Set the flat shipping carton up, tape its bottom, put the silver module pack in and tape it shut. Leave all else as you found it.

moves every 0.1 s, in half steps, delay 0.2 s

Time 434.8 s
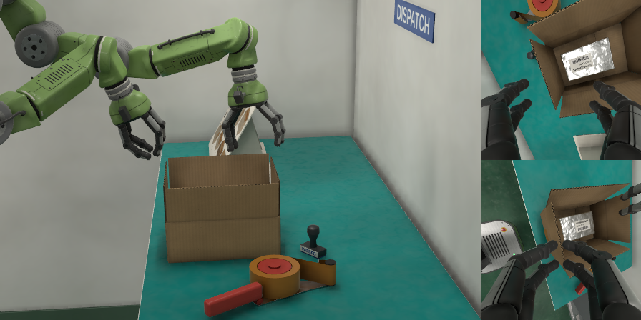C519 R444629645538591515590467473007t518488646i518511646m482511647r482489647e371591580 L506630658515598486404518522100t518558647i518442647m482442647r482558647e421580673

R485512527529560509500 L505508507492476501500
R487506527529556509500 L505506507492476499500
R492502525527552509500 L503506506492478499500
R492500519521542508500 L504504504494484501500
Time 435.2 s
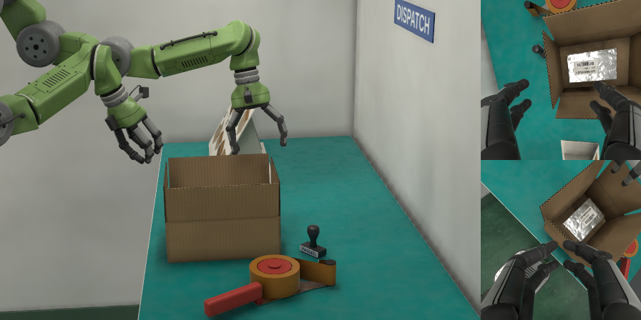C519 R441633652539591517569483429007t518488646i518511646m482511647r482489647e372591581 L508632660517597483402517502100t518558647i518442647m482442647r482558647e421580675

R495500514516528506500 L502502504496488502500
R497500506508514503500 L500500502
hold
hold
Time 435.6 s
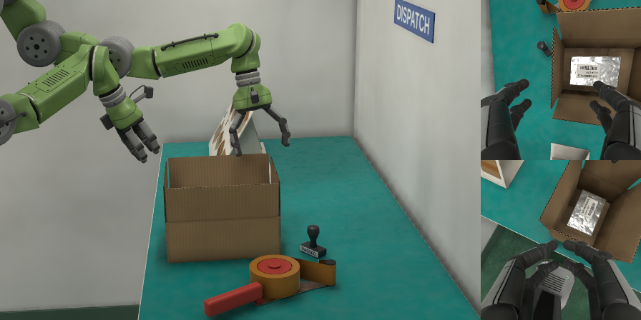C519 R440633656539590519547498412007t518488646i518511646m482511647r482489647e372590582 L510633661518596481402516490100t518558647i518442647m482442647r482558647e421580676

R496498498500500500500
hold
hold
R500512502 L498514500
R502528502 L500532500
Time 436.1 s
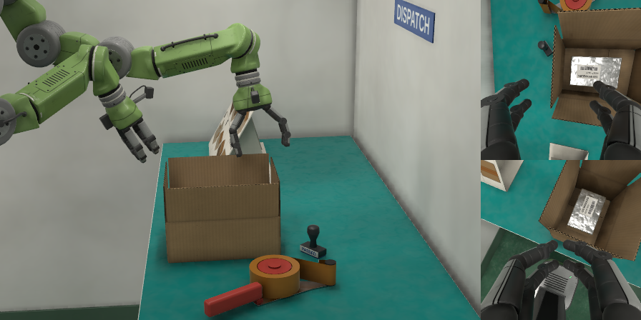C519 R440633656539590519546498411007t518488646i518511646m482511647r482489647e372590582 L510633661518596481402517490100t518558647i518442647m482442647r482558647e421580676

R500548502 L500554500
R502560502 L496570500
R512554499 L484564498
R524534500 L470544499500502500500
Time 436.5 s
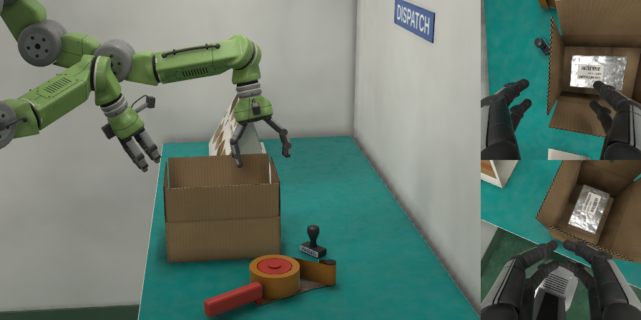C519 R441643656539590518546498411007t518488646i518511646m482511647r482489647e372593582 L510644661518597481402516490100t518558647i518442647m482442647r482558647e421583676

R538516502 L456522498500502502500
R550504503 L448508497499502506500
R554504501i500501501 L452504497501502508500
R556508501 L458506496503502510500
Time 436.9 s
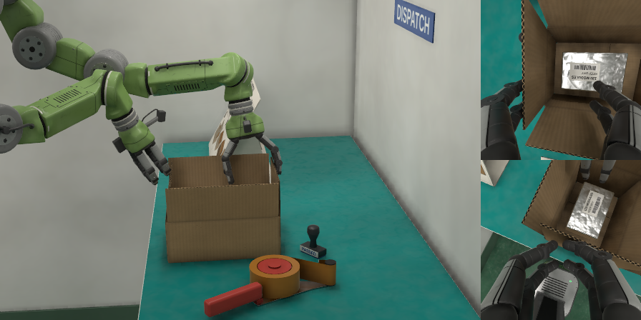C519 R449648656539590518546498411005t518488646i518509645m482511647r482489647e376595585 L502650660516597480401514491101t518558647i518441647m482440647r482558647e414588676

R553518495i500504502 L466510497507502511500i500503500m500504500
R548526486 L470512495511500511500m500507501
R535532475i500507503 L474512496511500509500i500505501m500509501
R524534464i500508503 L480510496509502507500t500503500i500501501m500506502r500504500
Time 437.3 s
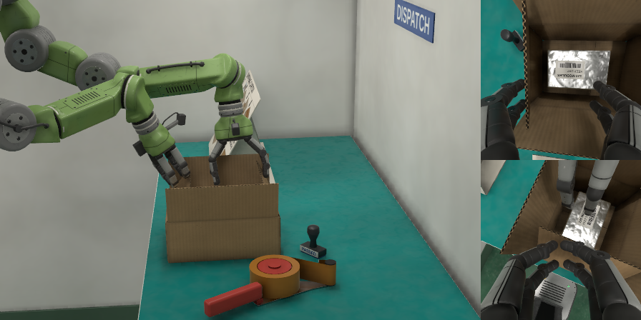C519 R460652656539590519546498411002t518488646i518507645m482511647r482489647e381595590 L495652660510598485401509492103t518558647i518439646m482436645r482558647e411589674

R516532457i500509504 L480510496508502505500t500509500i500494501m500499502r500509500
R514528457i500508503 L478510498508500505500t500514500i500487501m500492502r500514500
R510524461m500505502 L474510497505500507500t500509501i500486500m500492502r500512500
R506522462i500498499m500506502 L474512497505500507500t500506500i500490500m500495502
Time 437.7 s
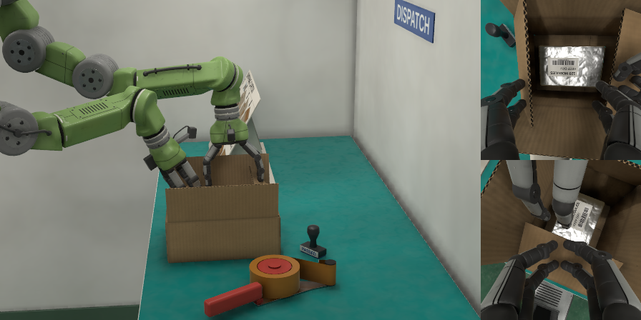C519 R465658648539590519546499411010t518488646i518514648m482507645r482487647e381597588 L491653660507599491400507493121t518568647i518431646m482430646r482567647e410590673

R503518466i500496498r500502500 L474518497509500507500
R503512472m500504502 L474524496511500507500m500506503
R502488480m500502501r500503500 L478530496511500507500i500505502m500510505
R503460486m500500501 L482534498509500507500i500507503m500511505
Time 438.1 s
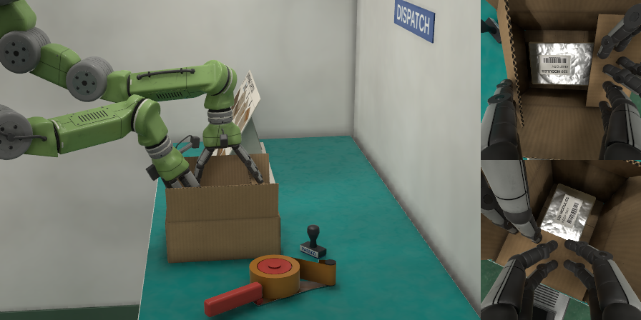C519 R467661641539590519546499411008t518488646i518512647m482512647r482487647e379598586 L486655659505600497400505494126t518574647i518418644m482418644r482574647e407592672

R505424492m500501500r500501500 L488536499505500509500i500507502m500511504
R509398495500502500500m500501500 L492534499i500506501m500510503
R517398488506502505500m500499499r500499500 L494528499i500505501m500508502
R530412479513502509500 L494520499i500504500m500507501
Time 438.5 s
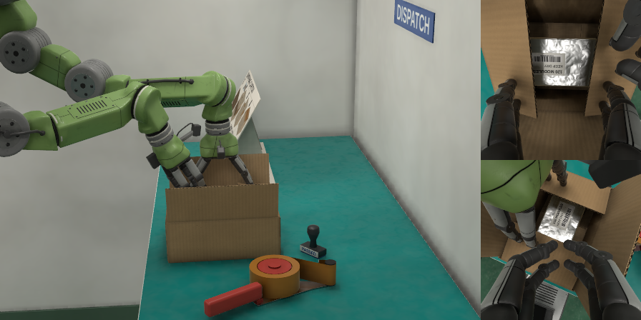C519 R468646639539590519546499411008t518488646i518512647m482512647r482490647e379594585 L484661659502600502400502494126t518573647i518425646m482426647r482574647e407592670

R550444463527506517500 Lt500502499
R569472446540508524500 Li500504501
R581490435549510529500 L494508499r500500499
R587498430553510529500
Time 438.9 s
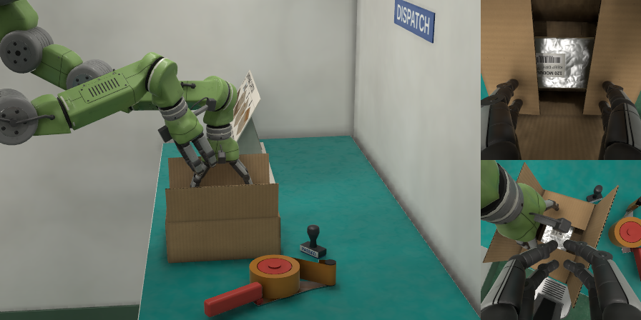C519 R479634632529589535541521411008t518488646i518512647m482511646r482489647e388589585 L484663659501600501400501494126t518573647i518426646m482427647r482574647e408593670

R585504432554510527500e608488466 Lm500504502e500500500
R576512439548510525500 Li500503502
R553534455534508519500 Lt500501500
R531552475519504510500 Lr500500501
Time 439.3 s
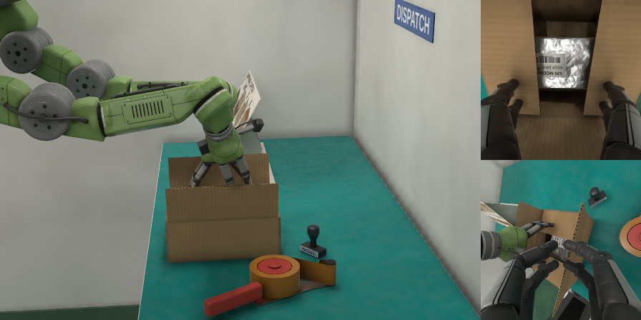C519 R497635618515574565526561425007t518489646i518512647m482511646r482489647e410586579 L484663659501600501400501494126t518574646i518427646m482428647r482574646e408593670

R510564497508502503500 L492506501i500502501m500503501
R498560516502502500500 L492506501500500502500m500502501
R492536537 Lt501501500
R491508555 Li500502501m500502501
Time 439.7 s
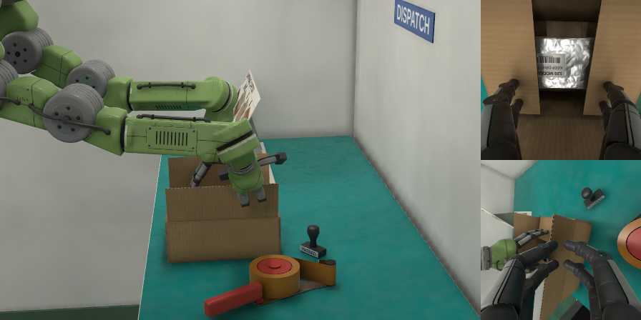C519 R501647616512568572522569431007t518489646i518512647m482511646r482489647e418587576 L484663659501600501400501494126t518574647i518427647m482428647r482574647e407593670

R492496564 Li500502501m500502501
R492500566
R492510562 Lm500502501
R494522560t500498501r500495502
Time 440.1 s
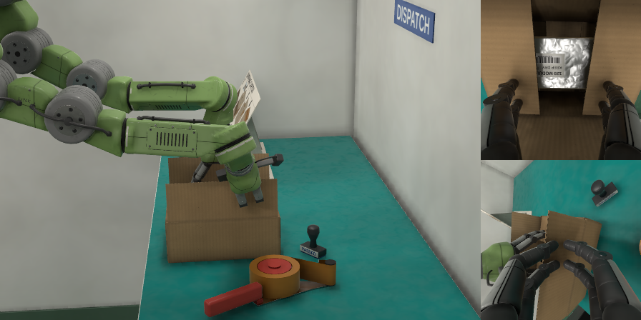C519 R500648628513568572521569431005t518490645i518512647m482511646r482493645e417588581 L484663659501600502400501494126t519574647i518426647m482427647r482574647e408593670

R494532558t500497502r500492503 Lt500501499m500501500
R495538554t500499501r500491504
R494546544r500497501 Lr500501499
R493552529m500501502r500501500
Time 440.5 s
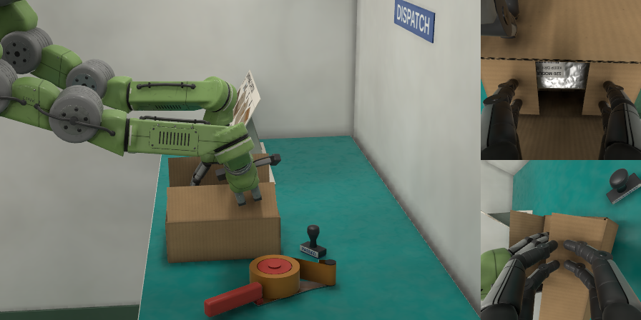C519 R500653638513568572522569431008t518488647i518512647m482510645r482488647e418589585 L484663659501600502400501494126t519574646i518426647m482426647r482574647e408593670

R492546515m500504503
R493534507m500507504 Li500503501
Rm500509504
Rm500512505
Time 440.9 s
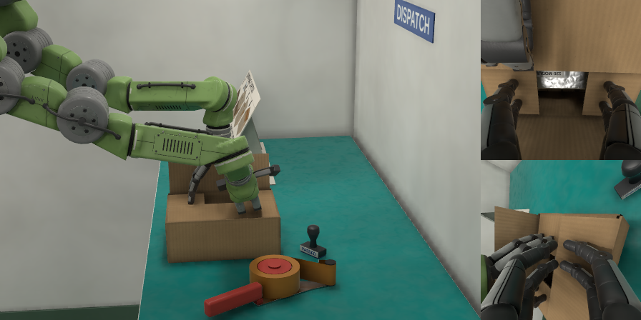C519 R500660642513568572522569431008t518488647i518512647m482503644r482488647e420591587 L484663659501600501400501494126t519574646i518426647m482427647r482574646e408593670

R491516505m500514505 Li500503501
Rm500516505 Lr500501500
Rm500517505 L498502502
Rm500519505 L498488502m500501500
Rm500520505 L498466502t500497500i500504500m500503500r500497500
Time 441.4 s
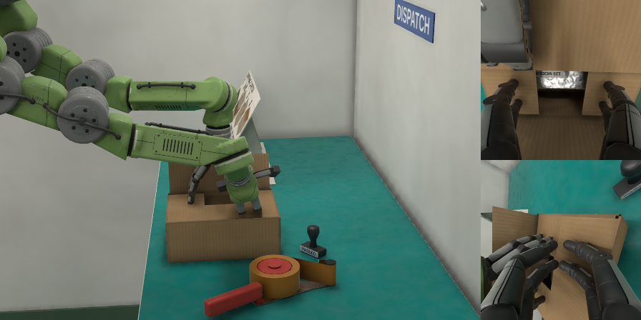C519 R500661642513569571522568430008t518488647i518512647m482504645r482488647e420591587 L484663659500600501400500494126t519574646i518426647m482427647r482574646e408592670

Rm500521505 L500428504501500492500t500491501i500507500m500508500r500491501
Rm500522505 L497404506501500486500t500487500i500510499m500511499r500488500
Rm500523506 L497396510500498480500t500489500i500510499m500511500r500489500e463498506
Rm500524506 L493400513498492478500t500492499i500510499m500511499r500490499e457502510
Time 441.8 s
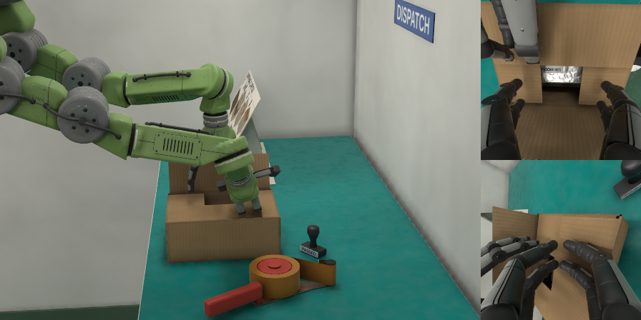C519 R500660642513569571521568430008t518488647i518512647m482505645r482488647e420590587 L483650659506600502400506494115t519565647i518435647m482435647r482566647e404591671

Rm500525506 L486420521490474481500t500495500i500511500m500512500r500489500e458502514
Rm500525505 L477444526479458488500t500495500i500512500m500512500r500489500
Rm500526505 L471466529468444495500t500494500i500512500m500513500r500488500
Rm500527505 L465478533464434499500t500493500i500511500m500510500r500488500
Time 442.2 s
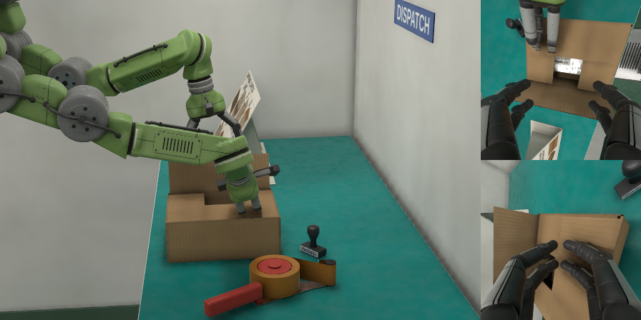C519 R500660642513569571521568430008t518488647i518512647m482507646r482488647e421590587 L480632663521598497405519475092t519556647i518449647m482450646r482552647e394591674

Rm500527505 L463484535462430500500t500492500i500505500m500505500r500495500
Rm500528505 L461486532460430500500t500491500i500504500m500503500r500495500
Rm500528505 L463486531460432500500t500491500
Rm500529505 L465492531464436501500t500492500i500518498m500518498r500482498
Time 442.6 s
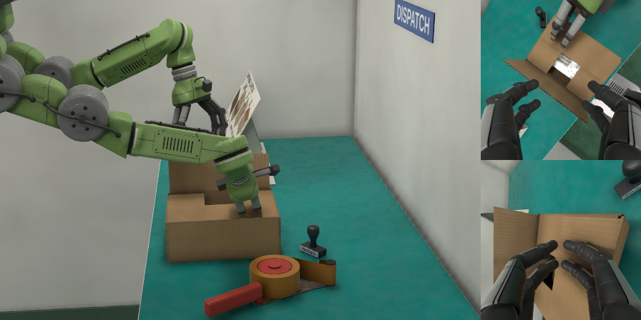C519 R500660642513569571521568430008t518488647i518512647m482508646r482488647e421590587 L472628670528594481431506428073t519546647i518458647m482458646r482543647e382592679

Rm500529505 L472514523472450501500t500499500i500501500m500501500r500499500
Rm500529505 L481538514480466502500t500499500
Rm500529505 L491564507490482501500
Rm500530505 L500578500
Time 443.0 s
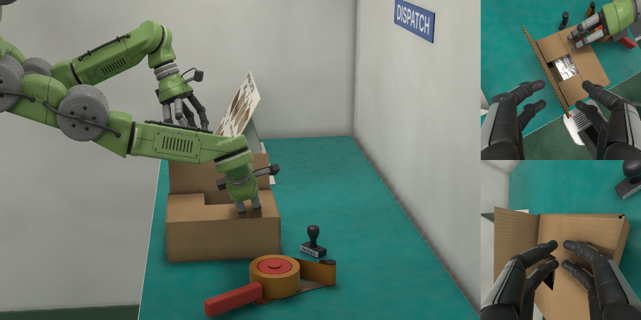C519 R500660642513569571521568430008t518488647i518512647m482509646r482488647e421590587 L466630675536589473463487408062t519541647i518463646m482464646r482537647e370593679

L503570488i500499500
L502550476
Rm500531505 L504526460
L505506446e496508496
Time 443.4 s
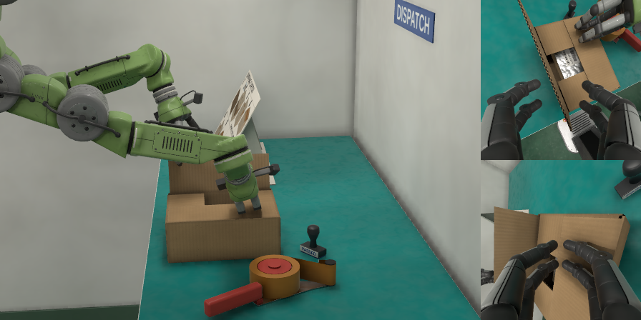C519 R500660642513569571521568430008t518488647i518512647m482509646r482488647e421590587 L466644673537589473465486407064t519540647i518460646m482460646r482540647e367597679

L504504440502498498500e496508496
Rm500531504e498508498 L504512440e498508496
Rm500532504 L506522442504498498500
L505530446506498499500i500505500
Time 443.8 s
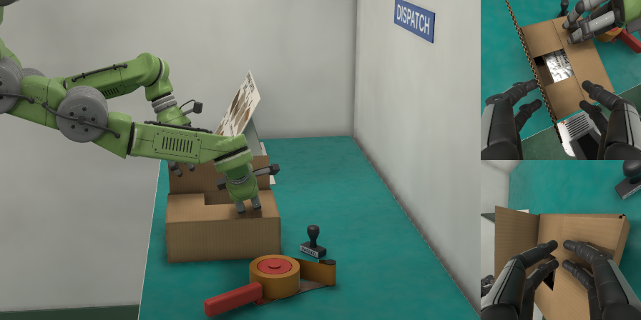C519 R500660643513569571521568430008t518488647i518512647m482510647r482488647e420590587 L466646661538589475466488407068t519540647i518456646m482460646r482540647e366599678

R494524497 L504542454506498499500
L504552462508496499500i500506501
L503558472508496499500i500505501
L502556480508496499500i500502501m500506501
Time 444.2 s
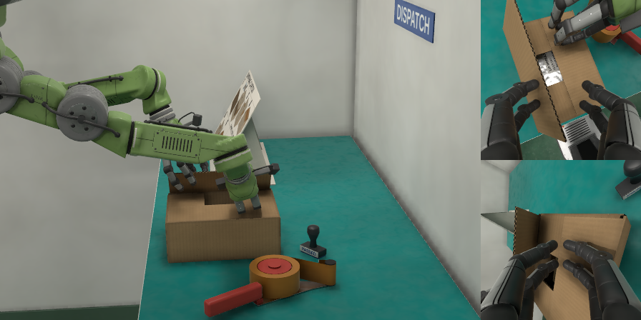C519 R500660643513569571521568430008t518488647i518512647m482510647r482488647e421590587 L467652652541589482469495405064t519540647i518460646m482455646r482540647e367601677

L499550488506496501500i500499500m500508501
L499540494i500498500
L498526500500498502500m500508501
Rm500532505 Lm500509501
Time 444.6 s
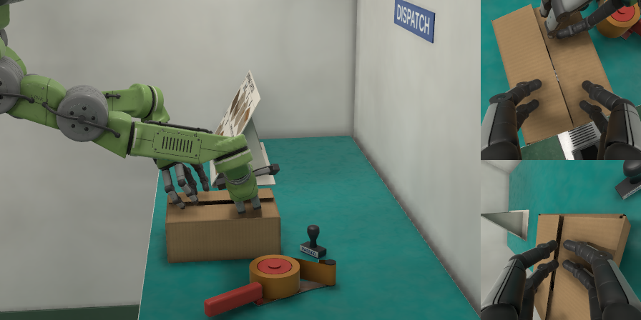C519 R500660643513569571521568430008t518488647i518512647m482510646r482488647e421590587 L468660649543590488471501404063t519540647i518461647m482455646r482540646e367602676

Lm500510501
Lm500511501
hold
Lm500512500
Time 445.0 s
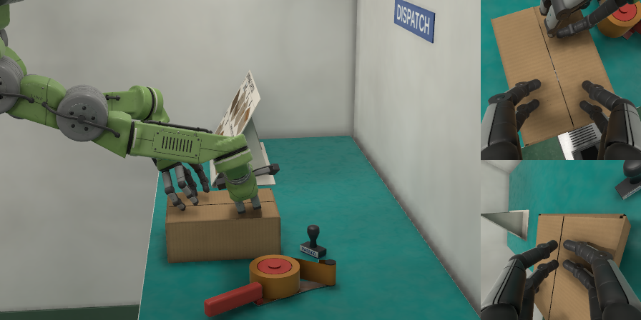C519 R500660643514569571521568430008t518488647i518512647m482510647r482488647e421590587 L468660649543590488472501404063t519540647i518461647m482456647r482540646e367602676

R495514491 Lm500512500
R495502485 Lr500499501
R497478474m500531504 Lm500512500
R497452464m500527503 Lm500512499
